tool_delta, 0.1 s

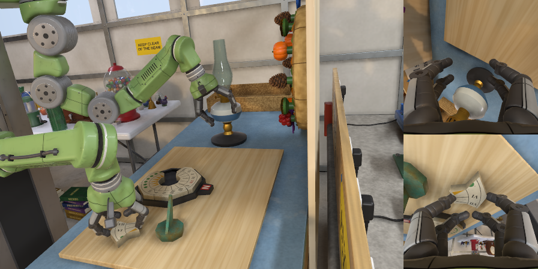R -234 405 611, -9 91 41, -98 0 -20, 53, tips 18 -34 146, 18 36 146, -18 9 140, -18 -10 141. L 31 299 1009, 43 90 2, -90 42 5, 67, tips 18 42 147, 18 -42 146, -18 -42 146, -18 42 147. Base. Camera 446, -4 34 94, 99 12 0

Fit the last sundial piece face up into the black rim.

R500500500500500500485t500521495i500470492m500496499r500504498 L500500500500500500501t500500500i500500500m500499500r500501500 B500500500
